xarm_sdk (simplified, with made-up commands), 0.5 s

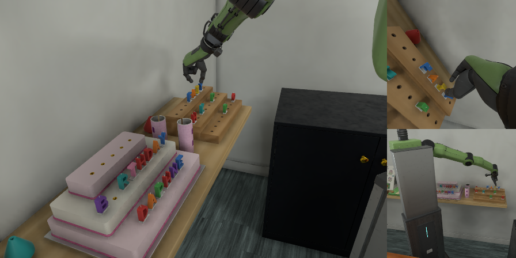R -8 -831 133, -19 -26 -95, 83 -56 -2, 11, tips 15 28 125, 15 65 125, 7 43 74, -10 40 66. Base. Camera 363 114 478, -31 -82 -48, -93 37 -4
arm.set_servo_cartesian([-8.0, -831.5, 132.9, -178.8, 18.7, 56.5])
arm.set_gripper_position(97)
arm.move_thumb(14.8, 28.4, 124.9)
arm.move_index(15.4, 65.3, 125.1)
arm.move_middle(6.6, 43.3, 73.6)
arm.move_ring(-10.2, 40.4, 65.6)
base.move(0.0, 0.0, 0.0)

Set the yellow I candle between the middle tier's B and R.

arm.set_servo_cartesian([-8.1, -831.3, 120.4, -176.7, 19.8, 46.4])
arm.move_thumb(14.9, 28.3, 124.9)
arm.move_index(15.3, 65.1, 125.0)
arm.move_middle(6.6, 42.8, 73.2)
arm.move_ring(-10.2, 40.4, 65.7)
